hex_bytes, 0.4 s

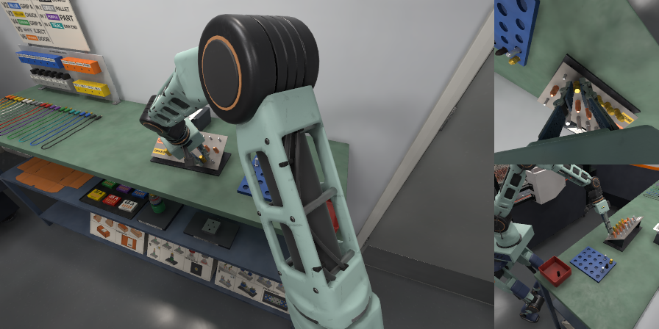R -154 492 591, 15 86 49, -78 41 -47, 16. Base. Camera 562, 0 66 75, 100 0 0

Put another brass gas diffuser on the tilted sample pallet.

7FF80183C800800800FFF800800800
